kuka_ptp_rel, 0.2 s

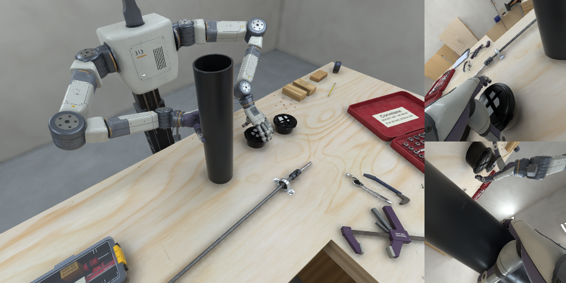R joints 80 36 -108 120 -35 -54 20, 578 0 255, 100 0 6, 0 100 -1, 96, tips 17 -13 122, 23 111 120, 6 110 124, -11 110 121, -27 109 99. L joints 85 60 -117 115 24 -48 86, 534 255 47, 8 -1 -100, -100 5 -8, 96, tips 15 29 112, 21 -124 113, 4 -124 114, -13 -125 109, -29 -121 89. Torso joints 811. Base. Camera 1048 -344 801, -58 39 -71, 61 79 -6

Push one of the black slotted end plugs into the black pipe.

R: PTP_REL {A1 -0.43, A2 -0.04, A3 -0.08, A4 -0.28, A5 -0.67, A6 0.03, A7 0.14}
R: GRIP(93.9)
L: PTP_REL {A1 -0.98, A2 -0.43, A3 0.17, A4 -0.54, A5 -1.05, A6 -0.17, A7 0.76}
